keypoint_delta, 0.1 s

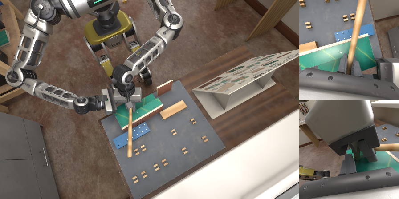R -141 685 260, 87 40 28, 31 -1 -95, 0. L -125 680 204, 0 94 -35, -100 -1 -1, 12. Base. Camera 806, -6 94 34, 100 6 0

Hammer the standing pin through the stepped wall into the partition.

R501501499499500499499500499 L500508501515499498490499497 B500500500
